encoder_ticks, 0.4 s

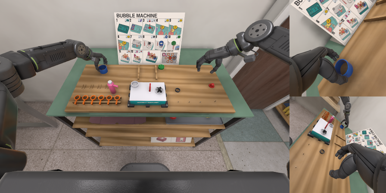R joints 96 63 -96 87 121 -65 -52, 538 -287 160, 0 0 -100, 36 93 0, 44, tips 12 11 104, 20 68 105, 6 68 106, -8 34 55, -18 33 50. L joints 91 40 -111 62 101 -35 0, 686 268 57, 0 -1 -100, -94 35 0, 62, tips 13 -3 104, 20 -78 105, 5 -77 105, -9 -34 55, -18 -32 50. Torso joints 683. Base. Head 0 54. Camera 127 0 523, 58 0 -82, 0 -100 0
3141,2770,960,3041,3422,1313,1461,44,12,11,104,20,68,105,6,68,106,-8,34,55,-18,33,50,3083,2498,787,2750,3194,1646,2049,62,13,-3,104,20,-78,105,5,-77,105,-9,-34,55,-18,-32,50,683,0,0,2048,2049,2668

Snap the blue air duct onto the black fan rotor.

3141,2770,960,3041,3422,1313,1461,44,12,11,104,20,67,105,6,68,106,-8,34,54,-18,33,49,3068,2491,784,2739,3197,1661,2045,46,13,-12,104,20,-69,105,5,-69,105,-9,-34,56,-18,-33,49,683,0,0,2048,2049,2668
